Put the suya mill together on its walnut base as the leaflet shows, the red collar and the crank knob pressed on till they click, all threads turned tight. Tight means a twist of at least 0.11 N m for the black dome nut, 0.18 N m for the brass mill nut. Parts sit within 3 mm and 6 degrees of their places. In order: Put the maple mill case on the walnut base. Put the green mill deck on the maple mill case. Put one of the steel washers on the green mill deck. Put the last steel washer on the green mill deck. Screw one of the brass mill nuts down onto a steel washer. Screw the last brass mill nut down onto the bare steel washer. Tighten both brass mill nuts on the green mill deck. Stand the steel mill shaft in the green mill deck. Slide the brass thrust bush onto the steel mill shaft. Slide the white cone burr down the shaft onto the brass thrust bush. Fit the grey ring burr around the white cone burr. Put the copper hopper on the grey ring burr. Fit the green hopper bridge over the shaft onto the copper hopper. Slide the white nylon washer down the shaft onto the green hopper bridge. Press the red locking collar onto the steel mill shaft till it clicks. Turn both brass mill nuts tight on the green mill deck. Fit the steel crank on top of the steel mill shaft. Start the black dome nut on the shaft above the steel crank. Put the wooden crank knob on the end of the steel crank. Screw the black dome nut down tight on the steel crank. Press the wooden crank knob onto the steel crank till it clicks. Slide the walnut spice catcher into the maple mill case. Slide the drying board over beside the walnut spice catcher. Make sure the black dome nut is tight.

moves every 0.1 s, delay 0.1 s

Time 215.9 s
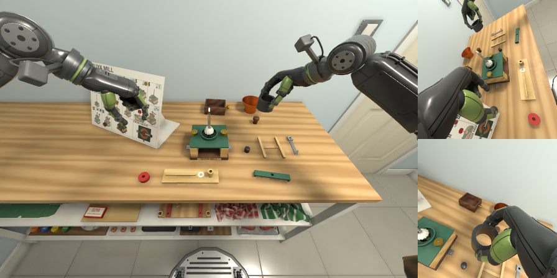C546 R549568360457590498494500600052t515513624i524580626m507580625r490542556l478542551e617552281 L448564328501600500410501457022t515479625i515427626m507457574r490460566l479461559e377544270 E500546

R450484494501494501500
R450486494501495501500
R450486494500495500500
R450486494500494500500e468487523
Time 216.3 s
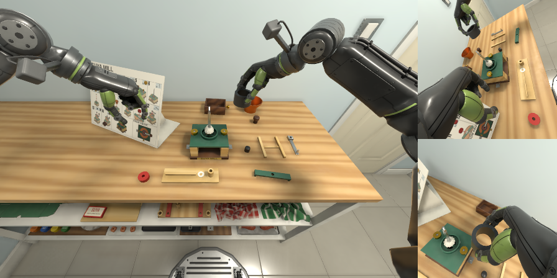C546 R527562358457590495486499599052t515513624i524580626m507580625r490542556l478542551e607549292 L448564328501600501410501457022t515479625i515427626m507457574r490460566l479461559e378544270 E500546

R452487494501494500500e469489520
R458495494501495501500e473494516
R466508495500495501500
R482526497
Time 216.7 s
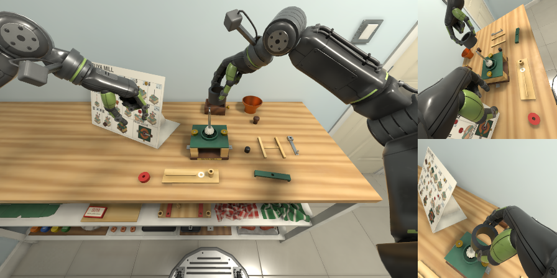C546 R506559355458590491477499597052t516513625i524580626m507580625r490542556l478542551e594545300 L448565328501600500410501457022t515479625i515427626m507457574r490460566l479461559e378545269 E500546

R496542499500499500500
R503545499
R502541498
R501535498e505516497
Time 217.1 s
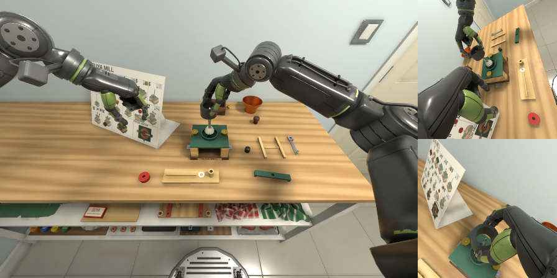C546 R501575355458590490475499597052t516513625i524580626m507580625r490542556l478542551e593554301 L448564328501600500410501457022t515479625i515427626m507457574r490460566l479461559e378544269 E500546

R501529498
R501522499
R501516499
R501507499
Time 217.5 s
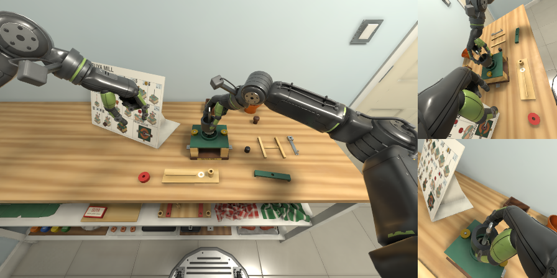C546 R501589355458590490475499597052t516513625i524580626m507580625r490542556l478542551e595560300 L448564328501600501410501457022t515479625i515427626m507457574r490460566l479461559e378544269 E500546

R502501499
hold
hold
R503504498498500501500
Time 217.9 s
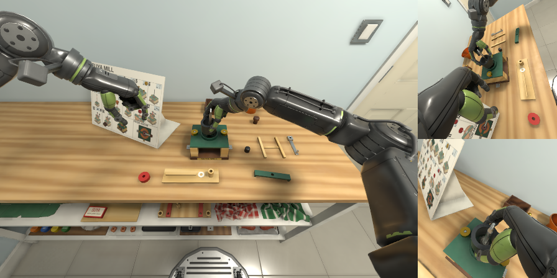C546 R501591355458590490475499597052t517513625i524580626m507580625r490542556l478542551e595561301 L448564328501600501410501457022t515479625i515427626m507457574r490460566l479461559e378545270 E500546

R505508498496500502500t499522497m499490498r500501500
R504508499495500501500
R501502501496500500500
R500500500497500499500
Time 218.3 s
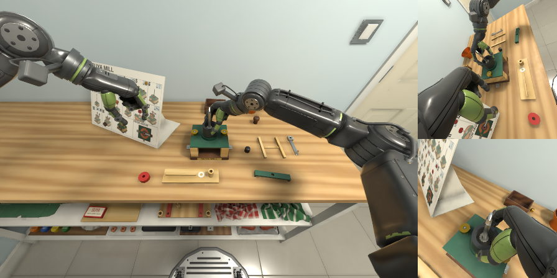C546 R502594355457589485475504597052t515513625i524580626m506580625r490543556l478542551e595563300 L448564328501600500410501457022t515479625i515427626m507457574r490460566l479461559e378545269 E500546

R500500499
R501499500
R501499501
R501499501
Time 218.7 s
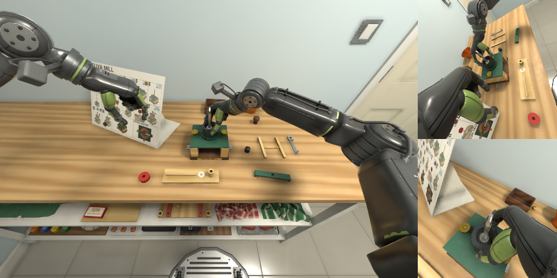C546 R501595355458589482475507596052t515513625i524580626m506580625r490543556l478542551e594563301 L448564328501600501410501457022t515479625i515427626m507457574r490460566l479461559e378545270 E500546

R501500501501500501500
R502501500503500501500
R502499498506500502500
R502499497507500502500
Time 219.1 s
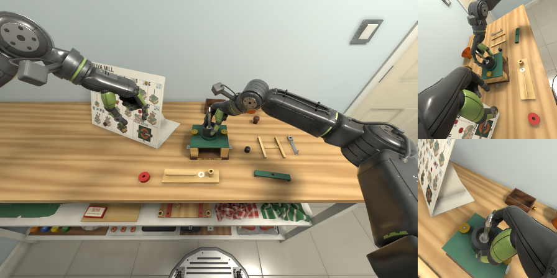C546 R501596356457589484474505597052t515512625i524579626m506579625r490543556l478542551e594564301 L448564328501600501410501457022t515479625i515427626m507457574r490460566l479461559e378545270 E500546

R502500497506500502500
R502500497
hold
hold
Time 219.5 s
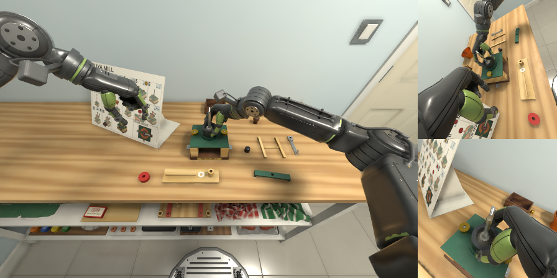C546 R501597355455589491474497597052t515512625i524579626m506579625r490543556l478542551e597566299 L448564328501600500410501457022t515479625i515427626m507457574r490460566l479461559e378545270 E500546

R501498498
hold
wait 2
R501498499
R502498499
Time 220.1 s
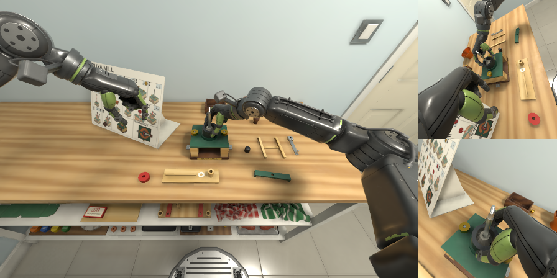C546 R501597355455589491474497597052t515512625i524579626m506579625r490543556l478542551e597566298 L448564328501600501410501457022t515479625i515427626m507457574r490460566l479461559e378544269 E500546

hold
R502498498
hold
R502498499
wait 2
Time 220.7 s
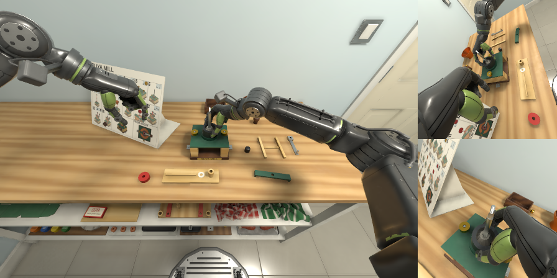C546 R502597354455589491474497597052t515512625i524579626m506580625r490543556l478542551e597566298 L448564328501600501410501457022t515479625i515427626m507457574r490460566l479461559e378544269 E500546

R501499499499500496500
R500500499498500493500
R500501499
R501502499
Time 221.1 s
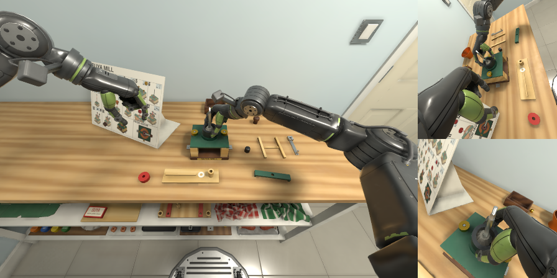C546 R502597355460591489474500597052t515513625i524579626m506580626r490543556l478542551e595564300 L448564328501600501410501457022t515479625i515427626m507457574r490460566l479461559e378545269 E500546

R502502499
R502498499
hold
R501498499
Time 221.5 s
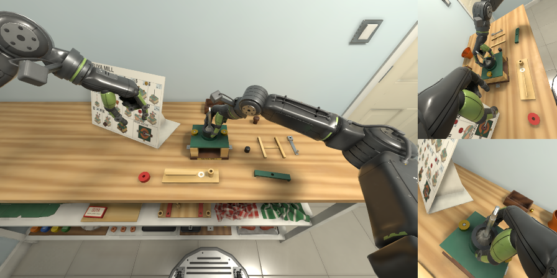C546 R502598355461591489474500597052t515513625i524580626m506580625r490543556l478542551e595564300 L448564328501600501410501457022t515479625i515427626m507457574r490460566l479461559e378545270 E500546

hold
hold
hold
R501499499t501517498i499492499m501493498
Rt500506500i500497500m500497500
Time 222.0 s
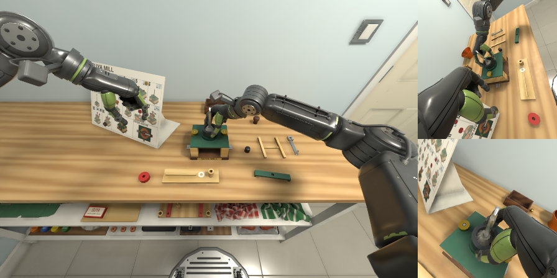C546 R502598355461591489474501597052t515512625i524579626m506580625r490543556l478542551e595564300 L448564328501600500410501457022t515479625i515427626m507457574r490460566l479461559e378545270 E500546

Rt500499500i500501500m500501500
Rt500497500i500503500m499503500
Rt500496500i500505500m500505500
Rt500490500i500511500m500511500r500498503l500499504
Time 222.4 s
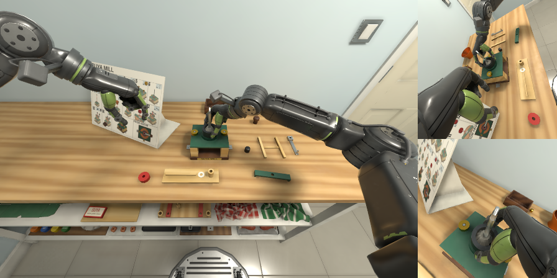C546 R502598355461591489474501597058t515510625i524582626m506582626r490543556l478542551e595564300 L448564328501600501410501457022t515479625i515427626m507457574r490460566l479461559e378545270 E500546

Rt500492500m500509500l500499503
Rt500496499i500505499r500498507l501498505
Rm500501500r500500504l500500503
Rr500500503l500501503
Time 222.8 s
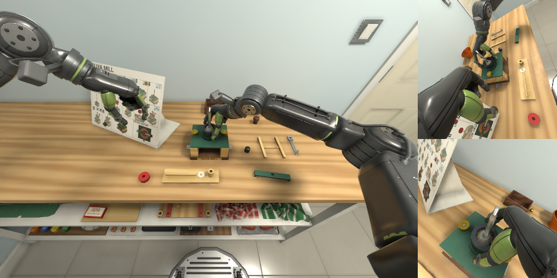C546 R502598355461591489474501597075t515502625i524591625m506592626r490541561l478540555e595564300 L448564328501600501410501457022t515479625i515427626m507457574r490460566l479461559e378545270 E500546

Rr500500502l500500502
Rr500500502
Rr500500502
R502497499r500500502l501500501
R507487500
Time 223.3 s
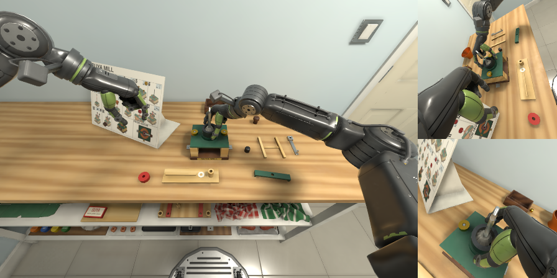C546 R502598355461591489474501597074t515502624i524591625m506592626r490541565l478540558e595564300 L448564328501600501410501457022t515479625i515427626m507457574r490460566l479461559e378545270 E500546

R515477503t500507500i500492500m501494499r500499501l501499501
R527479510501501500500t500513500i500486500m501488499l500499501
R535487516502502499500t500513500i500487500m500488500
R531496516506505498500t500512500i500487500m500488500
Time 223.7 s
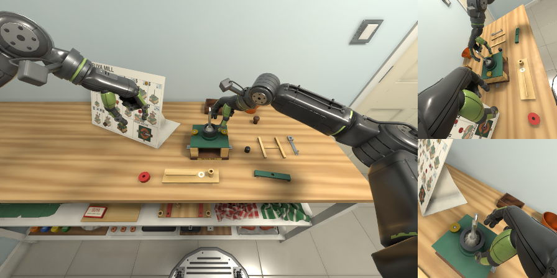C546 R510590358461592490475500597056t515511624i524581625m507583625r490540566l479539559e598561299 L448564328501600501410501457022t515479625i515427626m507457574r490460566l479461559e378545270 E500546

R522500514511509497500t500510500i500493500m500488500
R519503516513511496500t500508500m500495500
R522504521514511495500t500502500i500497500m500496500
R524505523514511494500t500502500e505503496
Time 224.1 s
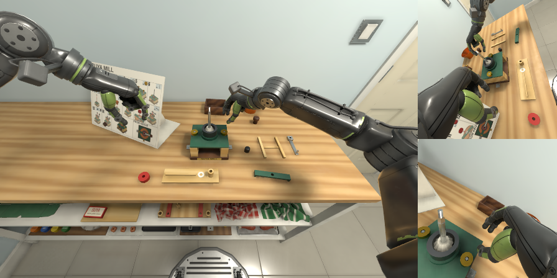C546 R520591367466593510488485598034t515523624i524572625m506572625r490540566l478539559e603562295 L448564328501600501410501457022t515479625i515427626m507457574r490460566l479461559e378545270 E500546

R525506523513511494500t500503500i499498500m500497500r500500499
R525505523513511494500t499502500m500499500r500501500
R525506523513512494500t500506499i499497500m500497499r500500499l501500499
R524506524513512493500t500499500i500500501m500501500r500500501l501500500
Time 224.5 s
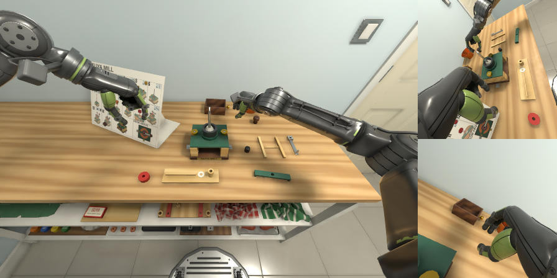C546 R532593379478592534502466594029t515525624i523569625m506569625r490540566l478539559e604564294 L448564328501600501410501457022t515479625i515427626m507457574r490460566l479461559e378544270 E500546

R523506524513511492500i501500500
R523505524512511492500t500497501m500501501
R524506524512511492500
R524506524512511492500e488509506
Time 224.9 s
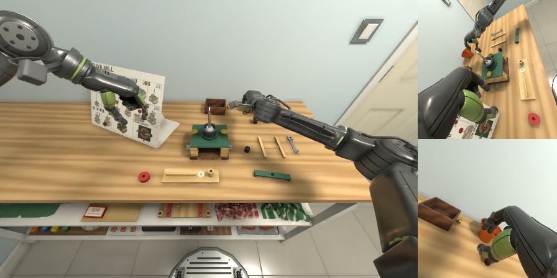C546 R543596391495585552513449585030t515524625i524569625m506569625r490540566l479539559e602569295 L448564328501600501410501457022t515479625i515427626m507457574r490460566l479461559e378544270 E500546

R522506522511511491500e486508507
R516503517510510492500e486507507
R510504511508508494500
R509506512505504496500
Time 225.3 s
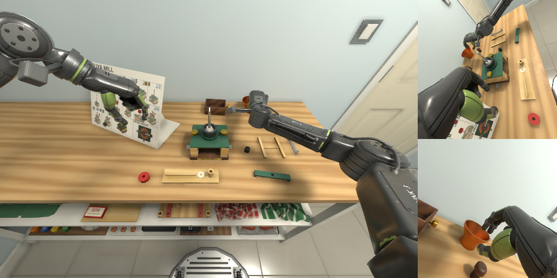C546 R551599400514575564518434573030t515524625i524569625m506569625r490540567l479539559e597573297 L448565328501600500410501457022t515479625i515427626m507457574r490460566l479461559e378544269 E500546

R511511516
R510512515
R505510511
R502505505
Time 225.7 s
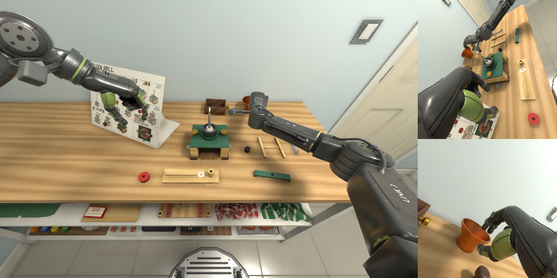C546 R555604407517573566518432571030t515524625i524569625m506569625r490540567l479539559e593576298 L448564328501600501410501457022t515479625i515427626m507457574r490460566l479461559e378544269 E500546

R501501500
hold
hold
R502505505500501501500
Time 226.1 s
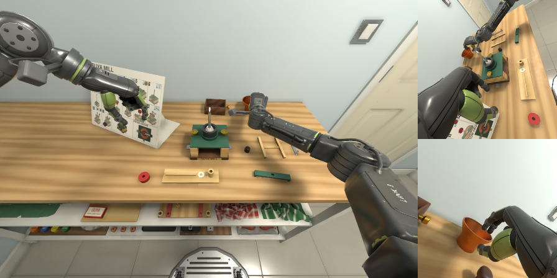C546 R556605408517573566518432571030t515524625i524569625m506569625r490540567l479539559e592576299 L448564328501600501410501457022t515479625i515427626m507457574r490460566l479461559e378544270 E500546

R503512511
R503513512
R503511510t500507500i500496501m500495500
R503509507
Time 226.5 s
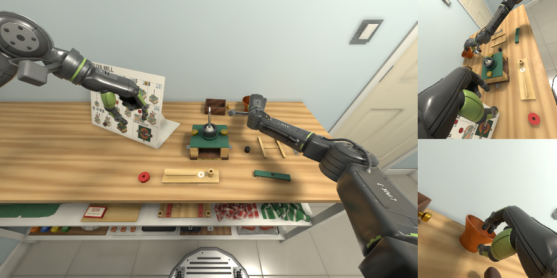C546 R556610412517574565519432571030t515524625i524569625m506569625r490540567l479539559e588578300 L448564328501600501410501457022t515479625i515427626m507457574r490460566l479461559e378544269 E500546

R503506505t500507500i499495500m500494500
R502502502t500505500i499494500m500495500
R501500500t500506498i499495499m500497499r500500499
Rt500501499i500498499
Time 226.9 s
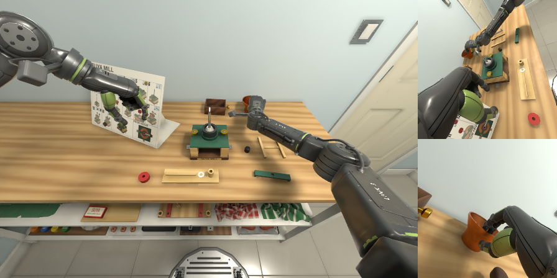C546 R557613415517574566519432571014t515533625i523562626m506561626r490540567l479539559e585580301 L448564328501600501410501457022t515479625i515427626m507457574r490460566l479461559e378544269 E500546

Rt500506498i500497499m500496499r500500499l500500499
Rt500502501i501496501m500496501l499500500
Ri500497501
Rt500501501i500495500m500496500r500500501l500500501
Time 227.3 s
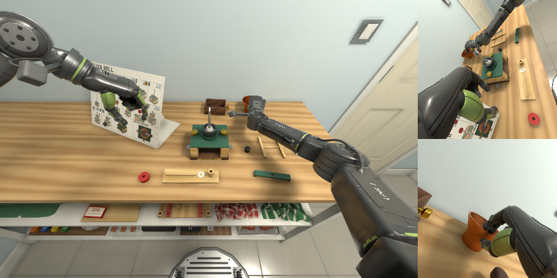C546 R557613415517574566519432571006t515537624i524558626m506558625r490540566l478539559e584580301 L448564328501600501410501457022t515479625i515427626m507457574r490460566l479461559e378544269 E500546

Rt500504500i500493499m500494500
Rt500505500
Rt500505499i499498499m500498499
Rt501512495i498495497m499496496r500500497l501501498
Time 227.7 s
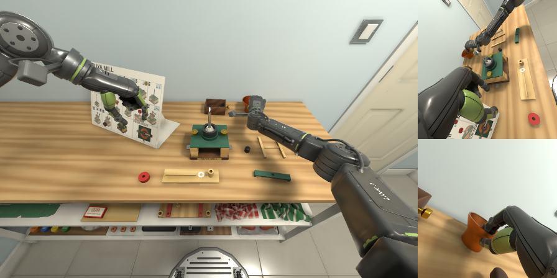C546 R557612415517573566519432571001t515538625i524553626m507554626r490540566l479539560e584580301 L448564328501600501410501457022t515479625i515427626m507457574r490460566l479461559e378545269 E500546

Rt502519492i497492496m499492495
Rt502520491i498491496m499491495r500500497l501500497
Rt502519492i498490496r500500497l500500497
Rr500500497
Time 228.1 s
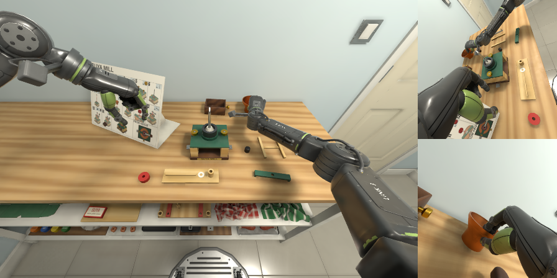C546 R557613415517574565519432571000t515540624i523553625m506554625r490540563l479539557e584580301 L448564328501600500410501457022t515479625i515427626m507457574r490460566l479461559e378545269 E500546

Rr500500497l500500498
Rr500500497l500501498
hold
R500496499r500501497l500501498
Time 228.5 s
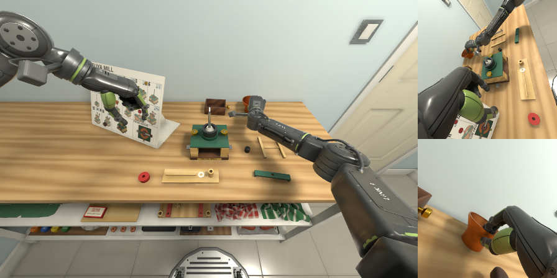C546 R557613415517574565519432571000t515540624i523553625m506554625r491540559l479540554e584580301 L448564328501600501410501457022t515479625i515427626m507457574r490460566l479461559e378544269 E500546

R500483499
R500468498501499500500l500501498e508483502
R498459494501495500500r499501499
R496457488501491500500
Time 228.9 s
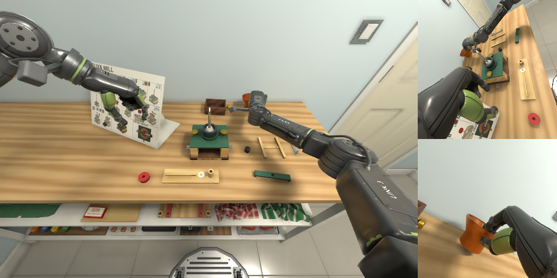C547 R557604414516573566518432571000t515540624i523553625m506554625r491541557l478541552e586576301 L448565328501600500410501457022t515479625i515427626m507457574r490460566l479461559e378545269 E500546

R489460479502488500500
R482463470502487500500m499490495r500502499
R479465466502486500500e526483487
R479465466502485500500
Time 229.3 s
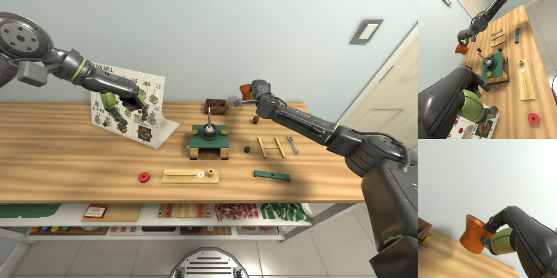C546 R550587405504572570505430571000t515540624i523553625m506554625r490542556l478542551e598569297 L448565328501600500410501457022t515479625i515427626m507457574r490460566l479461559e377545269 E500546

R479465466502485500500
R478465466502485500500
R478466465502484501500
R478468464502483501500e515484487
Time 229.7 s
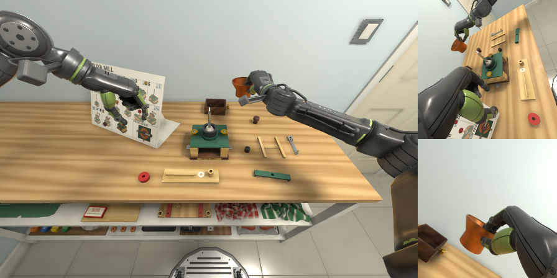C546 R540572390488570571489428569000t515540624i523553625m506555625r490543556l478542551e608562291 L448564328501600501410501457022t515479625i515427626m507457574r490460566l479461559e377544270 E500546

R477471463502484501500e512483489
R475474462502485501500e511485490
R474480460501486501500
R473481459501486501500
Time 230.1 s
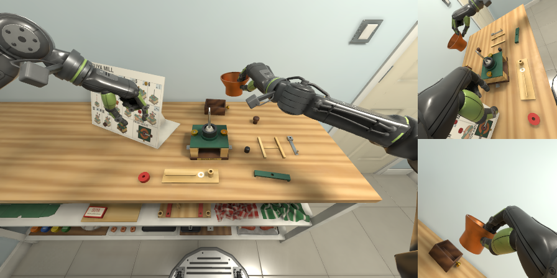C546 R529561374471567568474426562000t515540624i523553625m506555625r490543556l478542551e614555286 L448565328501600500410501457022t515479625i515427626m507457574r490460566l479461559e377544270 E500546

R473484458502486501500
R473486459502485501500
R474486460501485501500
R476490463501486501500e502492497
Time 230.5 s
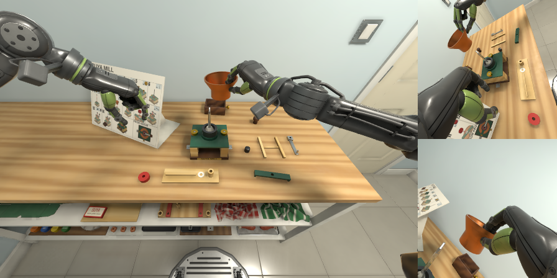C546 R516554356456566561462425554000t515540624i523553625m506555625r490543556l478542551e616552283 L448564328501600501410501457022t515479625i515427626m507457574r490460566l479461559e378545270 E500546

R484510474501488501500
R492531487501491501500
R498542495
R501542498t503518493i498491497m499489494
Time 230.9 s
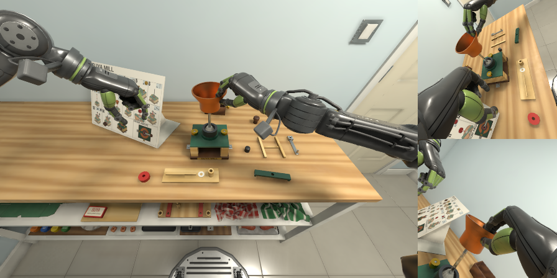C546 R510562346447565554455424546000t515540624i523553625m506555625r490543556l478542551e618555282 L448564328501600501410501457022t515479625i515427626m507457574r490460566l479461559e378544270 E500546

R501537499500499501500
R500530499
R500523498501500500500
R500517498
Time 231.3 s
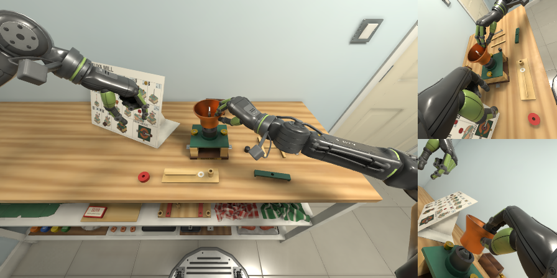C546 R510577346446564554455423546000t515539624i523553625m505554625r490543556l478542551e617569280 L448564328501600501410501457022t515479625i515427626m507457574r490460566l479461559e378544270 E500546

R500509499e499505499
hold
R501498499
hold
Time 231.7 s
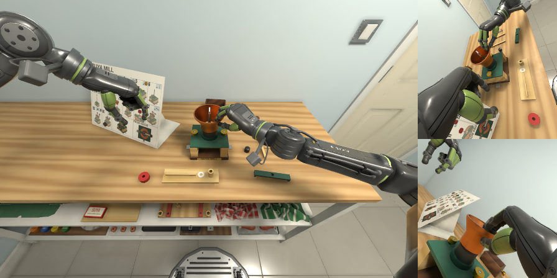C546 R509581346446564554455423546000t515539624i523553625m505554625r490543556l478542551e617572279 L448564328501600501410501457022t515479625i515427626m507457574r490460566l479461559e378545270 E500546

hold
R501499500499500501500
R502500501497500502500
R502502500
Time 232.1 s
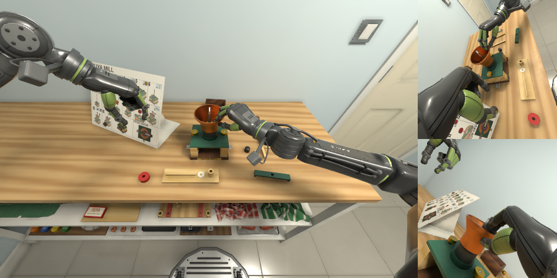C546 R510582346445565553456424547000t515539624i523553625m505554625r490543556l478542551e617572279 L448564328501600501410501457022t515479625i515427626m507457574r490460566l479461559e378545270 E500546

R501503499
R500504499
R500504499
R501505499
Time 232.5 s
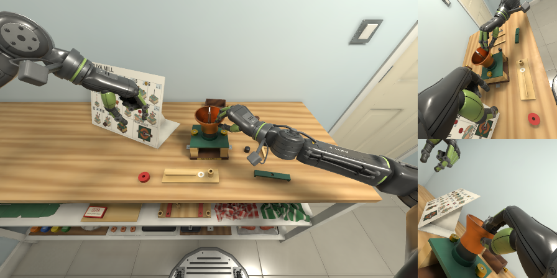C546 R510584346445565552456424548000t515539624i523553625m505554625r490543556l478542551e617573278 L448564328501600501410501457022t515479625i515427626m507457574r490460566l479461559e378545270 E500546

R501504499
R500504499
R500504499
R500504498
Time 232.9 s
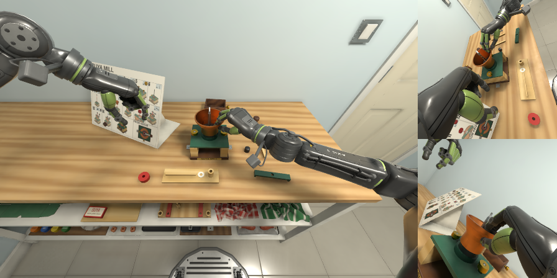C546 R510586347445565552456424548000t515539624i523553625m505554625r490543556l478542551e617575278 L448564328501600501410501457022t515479625i515427626m507457574r490460566l479461559e378545270 E500546

R500504498
R500504499
R500504499
R501504499
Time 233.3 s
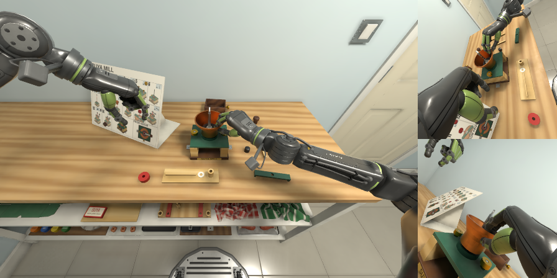C546 R510589347445565552456424548000t515539624i523553625m505554625r490543556l478542551e616577277 L448564328501600501410501457022t515479625i515427626m507457574r490460566l479461559e378545270 E500546

R501503499
hold
hold
Rt502515495i498492497m500491496
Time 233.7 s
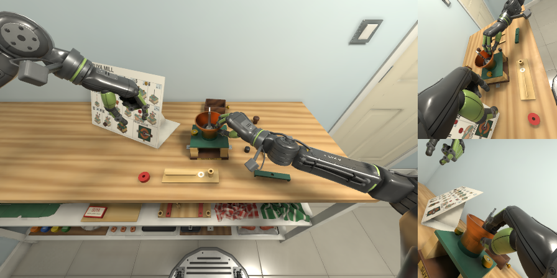C546 R510590347445565553456424548000t515540624i523553625m505554625r490543556l478542551e616579277 L448564328501600501410501457022t515479625i515427626m507457574r490460566l479461559e378545270 E500546

R500500499t501506498i499497499m500497498
Rt500499500i500501500m500501500
Rt500497500i500503500m500503500
Rt500495500i500504500m499504500
